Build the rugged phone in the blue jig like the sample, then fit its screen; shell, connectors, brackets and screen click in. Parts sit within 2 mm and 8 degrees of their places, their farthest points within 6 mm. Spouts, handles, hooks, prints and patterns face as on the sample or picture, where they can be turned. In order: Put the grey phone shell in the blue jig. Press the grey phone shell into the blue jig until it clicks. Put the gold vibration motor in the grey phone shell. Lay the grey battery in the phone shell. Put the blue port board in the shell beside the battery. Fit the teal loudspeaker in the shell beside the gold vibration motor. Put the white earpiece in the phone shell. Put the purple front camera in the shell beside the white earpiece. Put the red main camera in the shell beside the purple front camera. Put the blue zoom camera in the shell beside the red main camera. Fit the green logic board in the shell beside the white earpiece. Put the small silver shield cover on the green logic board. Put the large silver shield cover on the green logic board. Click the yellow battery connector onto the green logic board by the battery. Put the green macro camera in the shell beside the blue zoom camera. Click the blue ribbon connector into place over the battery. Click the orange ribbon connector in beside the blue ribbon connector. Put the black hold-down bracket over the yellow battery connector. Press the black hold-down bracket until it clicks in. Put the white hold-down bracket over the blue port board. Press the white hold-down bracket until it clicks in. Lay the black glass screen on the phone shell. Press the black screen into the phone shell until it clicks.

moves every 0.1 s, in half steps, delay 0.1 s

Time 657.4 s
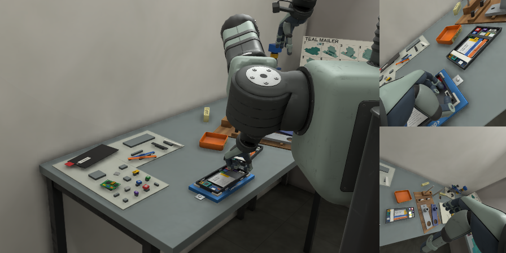C522 R571555542501600500491501600081t513490603i518589604m503590605r489590602e623499472 L546649524530595506577479439011t515477591i514444592m505463562r492466555e530537487

L485472491
L460472479499500504500
L432480467498500509500
L416486459496500509500
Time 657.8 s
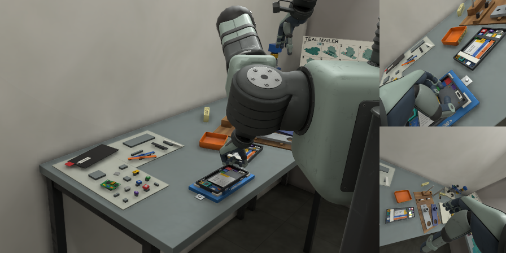C522 R571555542501600500491501600081t513490603i518589604m503590605r489590602e623499472 L539645521528596506577481439011t515477591i514444592m505463562r492466555e526532485

L409490457497500511500
L408492455499500511500
L408494455499500511500
L406496455497500511500
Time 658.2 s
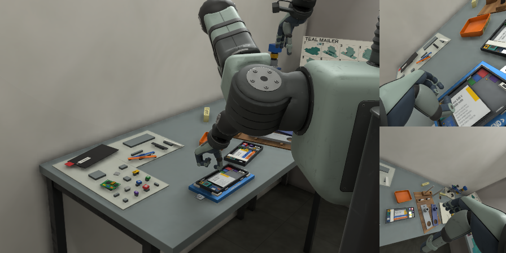C522 R571555542501600500491501600081t513490603i518589604m503590605r489590602e623499472 L519643511520598504579486440011t515477591i514444592m505463562r492466555e516528482

L406498455497500511500
L406500455499500511500e440500476
L408502455499500511500e440502474
L408504455497500511500e444504473
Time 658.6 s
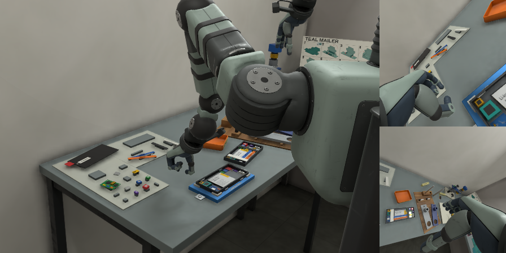C522 R571555542501600500491501600081t513490603i518589604m503590605r489590602e623499472 L497643502513599502580491440011t515477591i514444592m505463562r492466555e503526477

L409504457497500511500e450504471
L411508458499500511500e450510471
L420510460499500511500e452512471
L436516466498500509500
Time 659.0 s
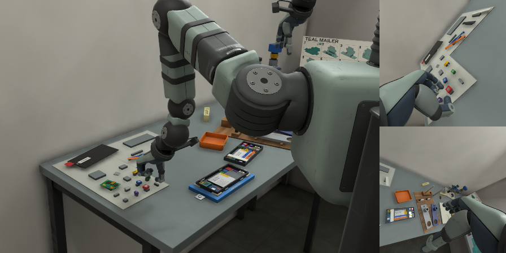C522 R571555542501600500491500600081t513490603i518589604m503590605r489590602e623499472 L477645493504600500580497440011t515477591i514444592m505463562r492466555e491527470

L455522476500500506500
L476524487
L495520495
L503512497
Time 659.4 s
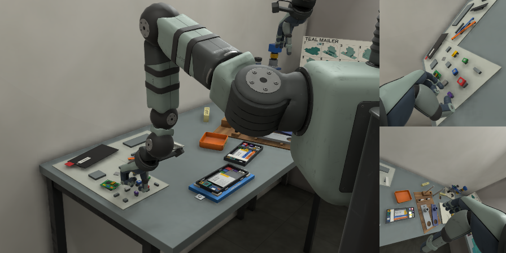C522 R570555542501600500491500600081t513490603i518589604m503590605r489590602e623499472 L468650488501600500580499440011t515477591i514444592m505463562r492466555e485531467

hold
hold
hold
L502502500500498502500t500497500i501504500
L502508500t500495500i501506500
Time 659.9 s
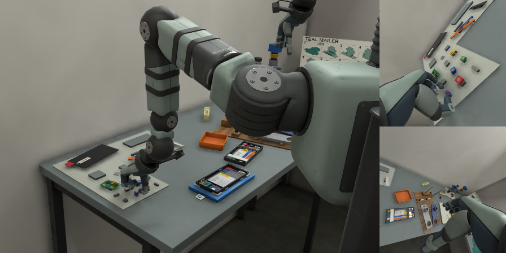C522 R571555542501600500491501600081t513490603i518589604m503590605r489590602e623499472 L468651488501600500580499440011t515477591i514444592m505463562r492466555e484533468

hold
Li500506500
L503498497i500506500
Lt500499500i501506500
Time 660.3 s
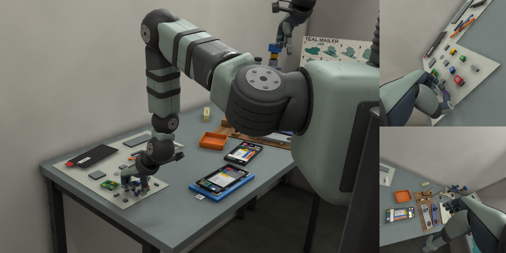C522 R571555542501600500491501600081t513490603i518589604m503590605r489590602e623499472 L468652489500600500581500441003t515473591i515450592m505463562r492466555e485535469

Lt500502499i500501499
Lt501499498i501503497m500500499r500500498
Li500502498m500500497
Lt500496499i500503499r500500497
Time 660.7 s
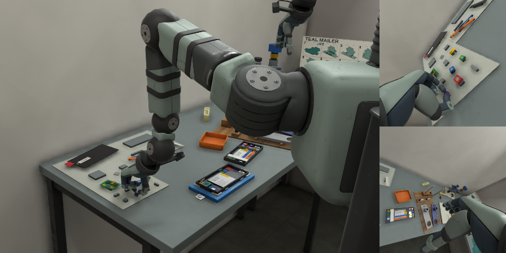C522 R571555542501600500491500600081t513490603i518589604m503590605r489590602e623499472 L468652488500600500581500441003t515474590i516453592m505463562r492466555e485535469

L502496500m500500497
L502482500m500500497r500500498
L508466500r500500498
L532462515502500500500
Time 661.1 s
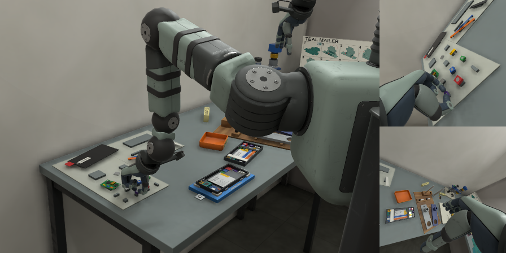C522 R571555542501600500491501600081t513490603i518589604m503590605r489590602e623499472 L468651489500600500581500441003t514473591i515453592m506463558r492466552e485533469

L559466531501500498500
L578476540503500495500m500500499r500499499
L590484546502500493500
L592490547502500493500
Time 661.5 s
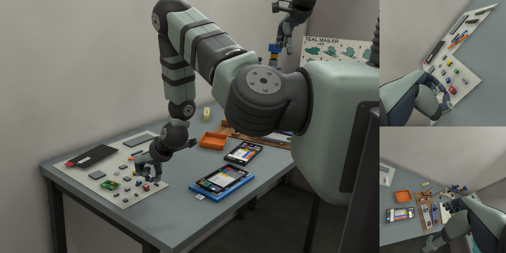C522 R571555542501600500491500600081t513490603i518589604m503590605r489590602e623499472 L479644495502600501580499441003t514473591i515453592m506463556r492466550e492527472

L592492547502500493500
L592494545502500493500
L592496545504502493500
L592498545504502493500
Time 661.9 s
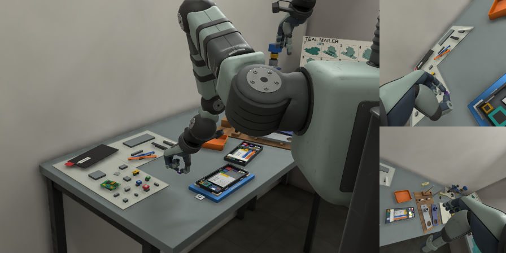C522 R571555542501600500491501600081t513490603i518589604m503590605r489590602e623499472 L500642505508600503580496441003t514473591i515453592m506463556r492465550e506527479

L590500548502500493500
L592502547502500493500
L592504545504500493500
L585506545504500493500
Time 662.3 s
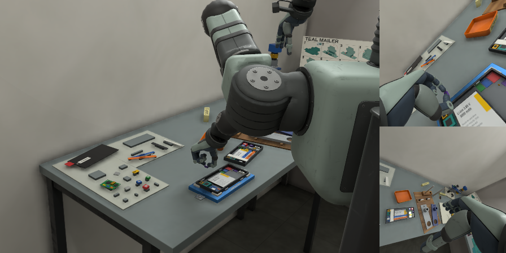C522 R571555542501600500491500600081t513490603i518589604m503590605r489590602e623499472 L520643516513599505579493440003t514473591i515453592m506463556r492465550e519530483

L580508540502502493500
L568510533503502495500
L551512524503500497500
L528516514501500498500
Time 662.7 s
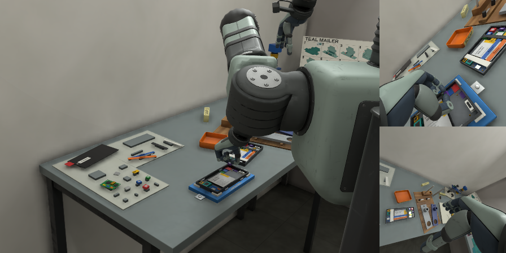C522 R571555542501600500491501600081t513490603i518589604m503590605r489590602e623499472 L537645525518598507579490439003t514473591i515453592m506463556r492465550e530535486

L509518504
L500510500
hold
L500498498
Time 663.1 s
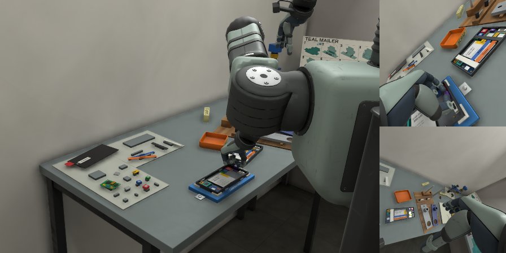C522 R571555542501600500491501600081t513490603i518589604m503590605r489590602e623499472 L541649528519598507579490439003t514473591i515453592m506463556r492465550e533538487

hold
hold
L500502498499498502500
L500508498497498503500
L501508498
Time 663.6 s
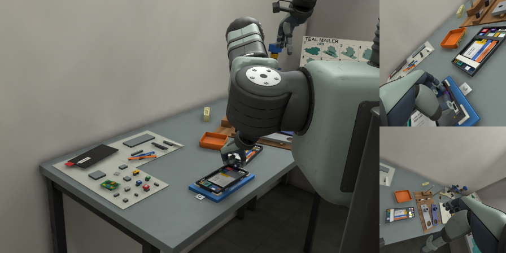C522 R571555542501600500491500600081t513490603i518589604m503590605r489590602e623499472 L541649528518598507579490439003t514473591i515453592m506463556r492465550e533539487

L501508498
L501506498
L501504498
L500502498
